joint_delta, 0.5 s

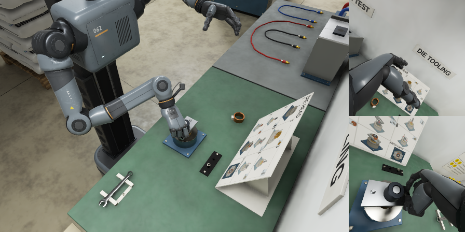R joints 18 19 -54 112 -12 -101 81, 480 -43 93, 2 0 -100, 91 -42 1, 1, tips 14 34 106, 25 60 107, 6 43 70, -13 40 62. L joints 169 20 145 144 -55 -70 -61, 468 230 444, 61 -75 -27, -78 -62 -3, 96, tips 17 13 122, 29 -106 123, 6 -107 125, -18 -107 121. Torso joints 727. Base. Camera 871 -519 918, -43 49 -76, 78 63 -3

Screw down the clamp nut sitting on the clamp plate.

R534733518608820848069499t504506498i500497499m500500505r500500503 L501499500500500501501500 B500500500
